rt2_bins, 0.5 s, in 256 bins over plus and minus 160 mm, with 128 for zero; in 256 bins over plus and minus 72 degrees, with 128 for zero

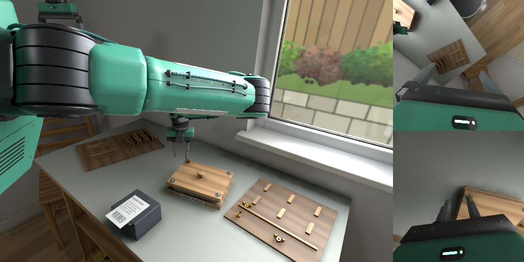R 565 -390 96, 0 0 -100, -1 -100 0, 39. L 606 19 541, 0 0 -100, 0 100 0, 110. Base. Camera -252 -444 614, 90 -1 -45, -1 -100 1

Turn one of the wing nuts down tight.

0 123 106 126 128 128 128 165 128 128 128 128 128 128 0 128 128 128
